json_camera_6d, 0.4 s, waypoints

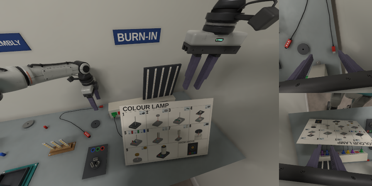R 190 -29 340, -1 75 66, -100 0 -1, 32. L -289 68 635, 0 75 66, -18 -64 74, 91. Base. Head 0 41. Camera 559, 0 -75 -66
{"right": {"position": [0.190, -0.029, 0.340], "rotation": [0.008, 0.656, -0.755, -1.000, 0.001, -0.009], "gripper": 0.032}, "left": {"position": [-0.289, 0.068, 0.635], "rotation": [-0.983, 0.122, -0.136, -0.183, -0.645, 0.742], "gripper": 0.091}, "base": [0.000, 0.000, 0.000], "head": [0.000, 0.720]}

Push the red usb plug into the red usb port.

{"right": {"position": [0.190, -0.028, 0.340], "rotation": [0.007, 0.655, -0.755, -1.000, 0.000, -0.010], "gripper": 0.032}, "left": {"position": [-0.290, 0.065, 0.644], "rotation": [-0.978, 0.140, -0.155, -0.209, -0.649, 0.732], "gripper": 0.091}, "base": [0.000, 0.000, 0.000], "head": [0.001, 0.720]}
